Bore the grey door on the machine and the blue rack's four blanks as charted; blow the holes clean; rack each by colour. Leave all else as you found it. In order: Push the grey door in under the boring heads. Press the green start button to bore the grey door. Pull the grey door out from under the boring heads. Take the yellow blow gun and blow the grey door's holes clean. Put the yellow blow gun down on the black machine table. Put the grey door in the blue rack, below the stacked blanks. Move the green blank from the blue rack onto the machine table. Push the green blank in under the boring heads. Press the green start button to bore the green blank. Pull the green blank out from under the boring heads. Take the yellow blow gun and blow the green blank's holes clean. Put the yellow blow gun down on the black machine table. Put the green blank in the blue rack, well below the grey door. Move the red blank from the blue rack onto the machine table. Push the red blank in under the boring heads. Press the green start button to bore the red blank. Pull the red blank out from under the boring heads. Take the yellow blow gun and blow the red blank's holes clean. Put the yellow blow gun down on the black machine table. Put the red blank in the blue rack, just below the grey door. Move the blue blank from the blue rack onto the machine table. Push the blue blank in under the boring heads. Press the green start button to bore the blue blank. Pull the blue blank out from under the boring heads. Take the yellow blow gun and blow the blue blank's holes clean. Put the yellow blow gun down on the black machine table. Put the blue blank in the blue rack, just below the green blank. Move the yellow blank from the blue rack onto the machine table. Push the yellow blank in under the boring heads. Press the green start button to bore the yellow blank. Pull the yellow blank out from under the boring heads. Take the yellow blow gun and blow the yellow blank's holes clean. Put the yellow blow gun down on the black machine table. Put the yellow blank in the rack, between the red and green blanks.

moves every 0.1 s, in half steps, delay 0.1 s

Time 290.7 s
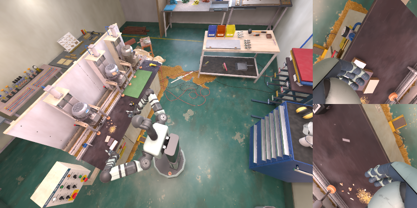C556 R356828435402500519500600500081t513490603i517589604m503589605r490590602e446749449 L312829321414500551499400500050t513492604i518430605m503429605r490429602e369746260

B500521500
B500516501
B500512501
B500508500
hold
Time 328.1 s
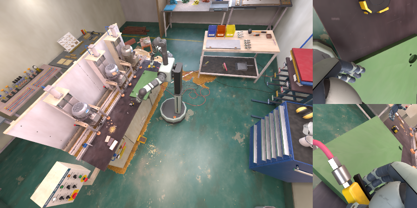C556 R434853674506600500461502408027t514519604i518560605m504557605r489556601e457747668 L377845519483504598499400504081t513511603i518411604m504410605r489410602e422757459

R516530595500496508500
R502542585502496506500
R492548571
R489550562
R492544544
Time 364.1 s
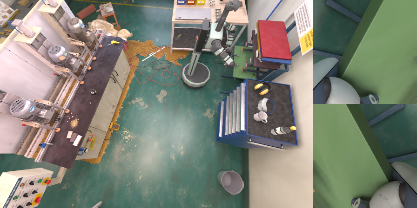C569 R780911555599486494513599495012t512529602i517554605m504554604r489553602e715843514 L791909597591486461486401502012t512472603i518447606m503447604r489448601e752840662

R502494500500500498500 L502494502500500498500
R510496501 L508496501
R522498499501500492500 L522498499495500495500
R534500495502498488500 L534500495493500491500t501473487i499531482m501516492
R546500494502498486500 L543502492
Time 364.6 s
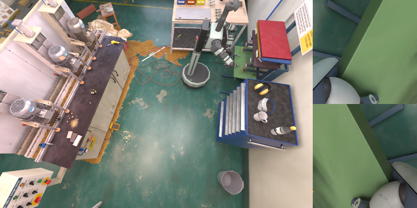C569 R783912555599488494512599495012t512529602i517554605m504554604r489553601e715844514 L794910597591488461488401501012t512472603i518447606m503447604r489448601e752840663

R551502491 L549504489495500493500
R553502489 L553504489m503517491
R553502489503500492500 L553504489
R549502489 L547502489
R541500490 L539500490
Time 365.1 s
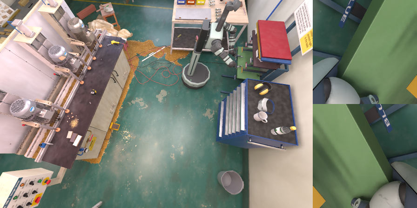C569 R797915552599485494515599495012t512529602i517554605m504554604r489553602e716846518 L808913594591486461485401502012t512472603i517447605m500448604r489448601e751843660

R531496492 L529498492m504518491
R522494495 L522496495
R518494496 L518494497m502516492
R516494496 L516494498t502472486m497512495
R512494496503500495500 L512496496498500498500
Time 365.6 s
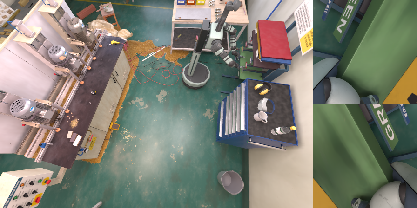C569 R806916550599485495515599496012t512529602i517554605m504554604r489553602e717848523 L817914592591486461486401503012t512472603i517448605m508447604r489448601e750845656

R510494497504498497500 L508496497498500502500m498513494
R510494497504498497500 L508494497498502502500
R508494497502500500500 L506494497500502502500m499514494
R508494497502500498500
L506492497498500498500
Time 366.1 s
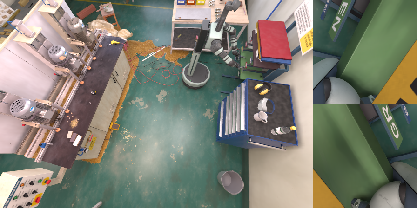C569 R807917549599488495512599497012t512528602i517553604m504554604r489553601e718848523 L818915592591489461489401502012t512473603i517448605m504448604r489449601e750845655

hold
hold
R506494497500500498500t503518493i499480491m500491497r500493497 L504494497t502477491i500523489m500511495r501505498
Rt501506498i500493498m500497499r500498499 Lt500492498i500508498m500504499r500502499
R504494497501500496500t500500499i501500500m500501500r500501500 L502494498498500498500t500501500i501500500m501500500r500499500
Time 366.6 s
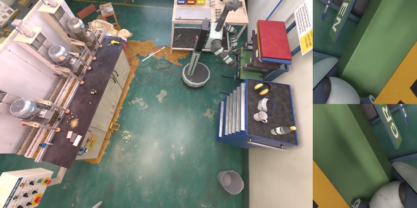C569 R807917549599491494509600497012t512528602i516553604m504553603r489553601e718847523 L818915592592490461490400502012t511473603i517448605m504448604r489449601e750845655

R500492500t500499500i502501500 L500492498i501500500m500499500
R498492500502498498500i501500500r500501500 L496492501t500501500i500500499
R496494501i501500500m500500499 L494494501500500500500t500501500m500500499r500499500
R494496499500500502500t500497500i501501500m500502500r500502500 L492494501t500503500i500499499m500499499r500498500
R490496499t500491501i501506500m500506500r501507500 L490494501500502502500t500508501i500495500m500494500r500493500
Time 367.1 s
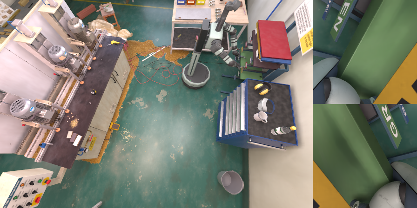C569 R807917550599490494510599498018t512526603i517557605m504557604r489556602e718847522 L818915592592490461491400502018t511475603i517444605m504445605r489445602e750845656

R484498502t500487502i501509500m499510501r501510500 L484496504t501511501i500490500m500490500r501491500
R476500503t500491502i500509500m499510501r501509500 L477498507i500490500m500490500r501489500
R461502508i500504500m499504501r500503500 L463500511i500495500m500495500r501495500
R449504511i499500500m500499500 L449502513i501500500m499500500
R439504513t501500500i500498500 L439502513502500500500i500502500
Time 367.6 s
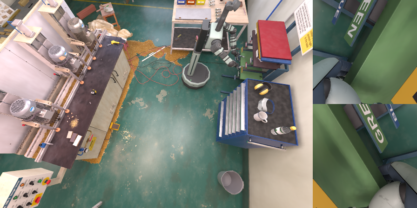C569 R802916551599490494510600498040t512514605i518567605m503567605r490566602e717846520 L813914593591491461491400503039t512486604i517433605m504434605r490434602e751844659

R432502516m500498500 L435500515502500498500m500501500
R433500515500500498500 L435500515500500498500
R439500515 L441500514
R455500510 L455498510500500498500
R471500506 L471498506
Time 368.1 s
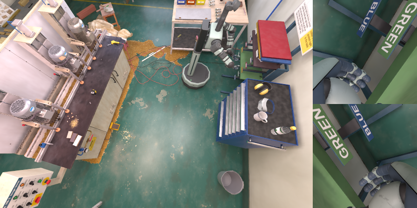C569 R784917555599490494510600498038t513514605i518565605m503565605r490565602e714846515 L795915597592491461491400502039t512486604i517435605m504435605r490434602e750844663

R486500502 L486498502
L494498501
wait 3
R498498500
hold
L500498498
R498498500
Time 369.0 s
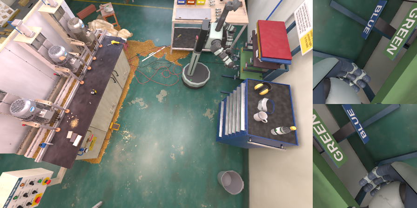C569 R782917555599490494510600498038t513514605i518565605m503565605r490565602e714847515 L793915598591490461490401502039t512486604i517435605m504435605r490434602e750844663

hold
hold
B496501500
B486504500
B471509500
B458513500
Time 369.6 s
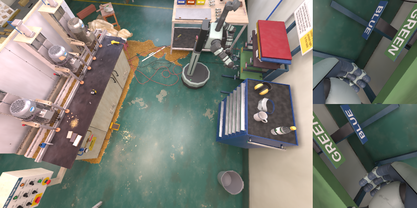C569 R780918556599491494509600498038t513514605i518565605m503565605r490565602e712846516 L791916598591490461490400502039t512486604i517435605m504435605r490434602e748844664

B450516500
B446517500
B449516499
B456513499
R502502498500500500500 B467510500
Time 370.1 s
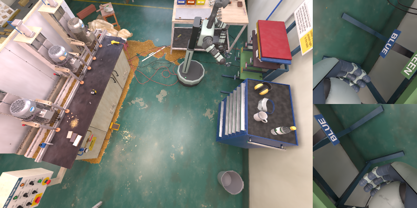C569 R758917569599490494510599498038t513514605i518565605m503565605r490565602e688846531 L769915612591490461490401502039t512486604i517435605m504435605r490434602e724844678

B482506500
hold
hold
L500500498
R496496501
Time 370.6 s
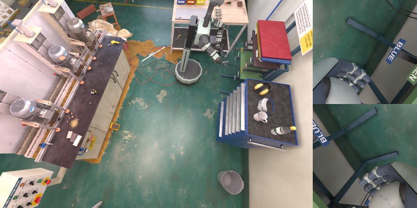C569 R748917575599490494510600498038t513514605i518565605m503565605r490565602e679847536 L759915618591490461490401502039t512486604i517435605m504435605r490434602e716844683

hold
hold
hold
hold
R498496500 L498496500
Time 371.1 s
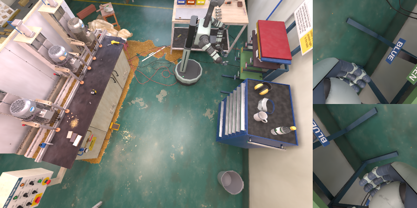C569 R748917575599490494510599498038t513514605i518565605m503565605r490565602e680846536 L758915618591490461490401502039t512486604i517435605m504435605r490434602e716844683

R498488500e500490500 L498488500e500490500
R498476500e500478500 L498476500e500478500
R498464500e500468500 L498466500e498468500
R498456500e500460498 L498456500e500460502
R498450500e499456496 L498450500e501456504
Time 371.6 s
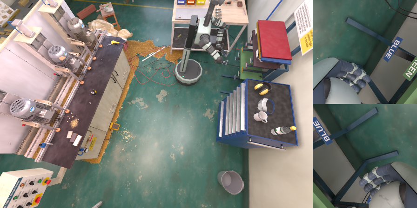C569 R748912575599490494510599498038t513514605i518565605m503565605r490565602e680842535 L759910618591490461490401502039t512486604i517435605m504435605r490434602e716839683

R498450500e500456498 L498450500e501456504
R498454500e500458500 L498456500e500458500
R498458500e500460500 L498458500e500460498
R498460500e500462500 L498458500e500462500
R500460500e500462500 L498460500e498462500
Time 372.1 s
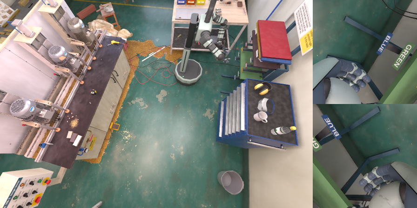C569 R747900575599490494510599498038t513514605i518565605m503565605r490565602e680830535 L758898618591490461490401502039t512486604i517435605m504435605r490434602e717827684

R498460500e498462500 L498460500e498462500
R498458500e498462500 L498460500e498462500
R498458500e500460500 L498458500e500460500
R498460500e500460500 L498458500e500460500
R498462500e500462502 L498462500e498464500
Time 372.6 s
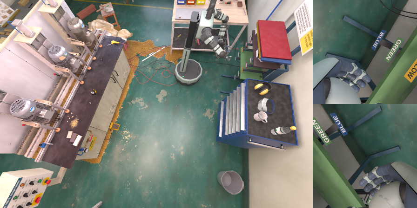C569 R748889575599490494510599498038t513514605i518565605m503565605r490565602e680819535 L759886618591490461490401502039t512486604i517435605m504435605r490434602e717816684

R498460500e498462502 L498460500e498464500
R498456500e498460500 L498456500e500458500
R498456500e500460500 L498458500e500458500
R498462500e500462502 L498462500e498464498
R498474500e499470508 L498472500e495470495
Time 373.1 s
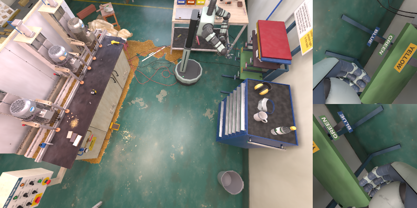C569 R748877575599490494510599498038t513514605i518565605m503565605r490565602e680808535 L759875618591490461490401502039t512486604i517435605m504435605r490434602e717805684

R498486500 L498486500
hold
hold
hold
hold
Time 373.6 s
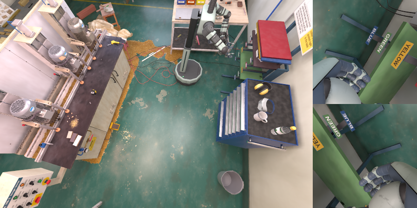C569 R748874575599490494510599498038t513514605i518565605m503565605r490565602e680804536 L758872618591490461490401502039t512486604i517435605m504435605r490434602e716801683

R498494500 L498494500
R505480495t500503500i500497500m500497500r500497500 L503480495t500497500i500503500m500503500r500503500
R514460488t500510499i500495500 L512462488t501490499i500505500
R527432478500498502500t500501500i500499500m500499500r500499500 L525434478500498502500t500499500i500501500m500501500r500501500
R536406469t500504499i500498500m500499500r500499500 L534410471t500497500i500502500m500501500r500501500
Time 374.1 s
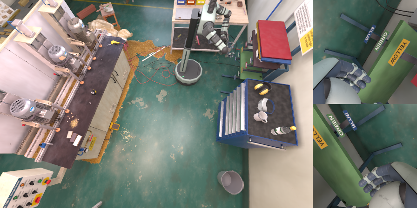C569 R749870574599490494510599498032t513517605i518562605m503563605r490563602e680801533 L760868617591490461490401502033t513483604i517438605m504437605r490436602e717799684

R543390464500498502500t500497500i500501500 L540394466500498502500t500502500i500499500
R545384463500496502500 L541388464500498502500t500501500
R545384463 L542390466500498502500
R545384463500498502500 L544390468500498502500
R546384465501498504500 L542388468500498502500
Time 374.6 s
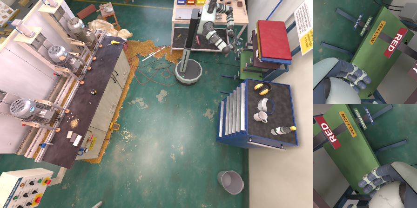C569 R762841564600492497508600498032t513518604i518562605m503562605r490563602e676785519 L771841607592492462492400502032t513483604i517438605m504438605r490437602e719792690

R542384470501498506500i500499500 L540386470501498504500i500501500e511488460
R535384477501498508500 L535384479501498508500e513480452
R526390486501500510500 L527388488503498510500
R515416494499500508500 L515414494503500508500
R510444499499500506500 L508442499501500506500
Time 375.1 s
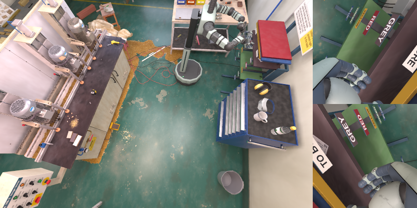C569 R772813557600496498504600500032t513517604i518561605m503562605r490563602e676769516 L781813601593496464497400501032t513483604i517439605m504438605r490437602e722788680

R504472501 L504470501
hold
R498498502500500500500
hold
L496498503
R501498508500500502500 L501498508
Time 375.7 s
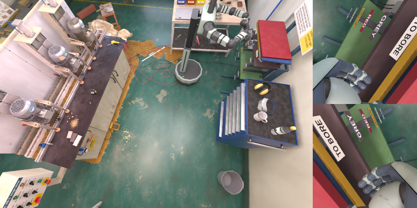C569 R775803557600500498500600500032t513517604i518561605m503562605r490563602e678765518 L783803600593500464500400500032t513483604i517439605m504438605r490437602e723785676

R508498515 L508496515500500502500
R520498527501500504500 L518496526501498506500
R527498537501500508500 L527494535503498508500
R532498540501502510500 L532494540503498508500
R534498542501502510500 L532494542501498510500
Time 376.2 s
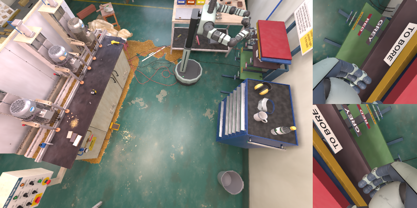C569 R779803562600504498496600501032t513517604i518561605m503562605r490563602e683763523 L787803605593504465504400499032t513483604i517439605m504438605r490437602e723783679

R532496542501500508500 L532494540501498510500
R532496540501500508500 L532494538501498508500
R529496532501502508500 L528492530501500508500e503476508
R524498525 L527494522501500506500e505472503
R518498512500500502500 L524496513e504480497
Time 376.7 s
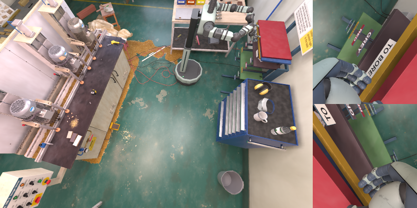C569 R789803572599512497488599502032t513517604i518561605m503562605r490563602e693761538 L797802615593512466512401498032t513483604i517439605m504438605r490437602e724778682

R514498502 L521498503e503490490
R514498496 L518496496e502494484
R511500494 L513500494e502496484
R508498497 L512500496e499498482
R506500499 L510502499i500499500
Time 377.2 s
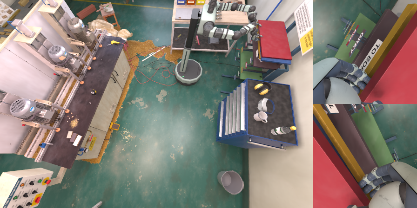C569 R794803573599513497487599502031t513517604i518561605m503561605r490563602e695761543 L803801616593513466513401497030t513483604i517439605m504440604r490437602e725774681

L508504499m500497502
Lm500496502
Ri500501500 L506504499500498500500m500495502
Lm500494502
Rm500502500 Lm500493502
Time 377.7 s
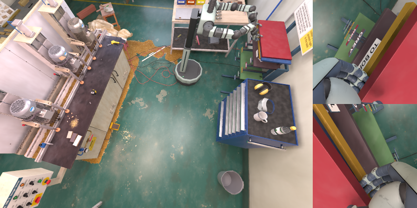C569 R794803574599513497487599502031t513517604i518561605m503560605r490563602e695760544 L804801616593514466514401497030t513483604i517439605m503442604r490437602e725774680

Rt500501500i500500501m500500501r500499500 Lt500499500i500501500m500498502r500501500
Rt500504500i500496500m500496500r500496500 Lt500496500i500504500m500502501r500504500
Ri500496500r500496500 Lm500503501
Rt500504500i500495500m500495500r500496500 Lt500496500i500504500m500504500r500504500
Rt500504500m500496500r500496500 Lt500497500i500504500m500504500r500504500
Rt500504500i500495500m500496500r500496500 Lt500497500i500504500r500504500
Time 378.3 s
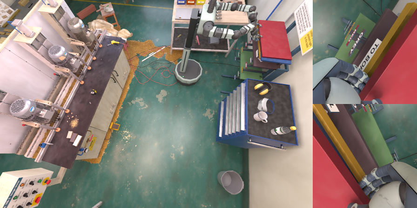C569 R794803574599514497486599502024t513521604i518559605m504556605r490558602e695760544 L804801616593514466514401497023t513479604i517443605m503445605r490441602e725774680

Rt500504500i500494500m500495500r500496500 Lt500497500i500504500m500504500r500504500
Rt500503500i500494500m499500500r500496500 Lt500497500i500504500m500499500r500504500
Rt500499500i500493499m500501500r500496500 Lt500497500i500501500r500504500
Ri500491499r500496500 Lt500497500i500499500r500499500
Rr500496500 Lt500494499i500505499m500502500r500501500
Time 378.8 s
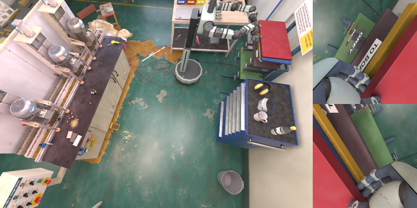C569 R794804573599514497486599502018t513524605i518556606m503554605r490552602e695760544 L804801616593514466514401497017t513476604i517447605m503446605r490446602e725774680

Ri500492499r500496500 Lt502478492i500515495m500507498r500504499
Ri500491499r500496500 Lt505465481i499524489m501512495r500506498
Rt500508498i499492497m500497499 Lt506462476i499525487m501513494r500507497
Rt502524491i499483493m500492497 Lt505462476i498526487m501513494
Rt505537481i498475487m500488495 Lt505462477
